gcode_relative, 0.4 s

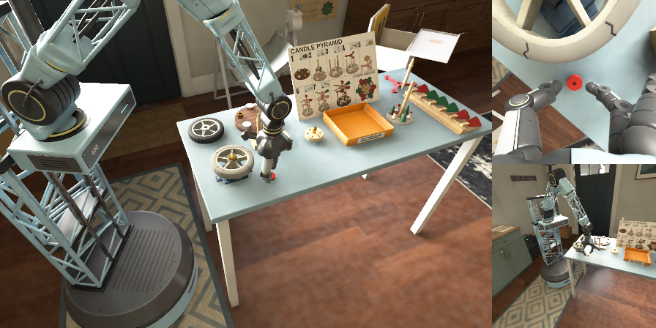R 664 108 38, 0 0 -100, 22 98 0, 43, tips 0 -34 176, 30 124 158, 0 32 178, -30 124 158. Base. Camera 696 -636 803, -11 70 -70, 99 13 -3

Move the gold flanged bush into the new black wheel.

G91 G1 X-12.3 Y0.3 Z64.0 A0.1 B-0.1 C-31.7 S42.4
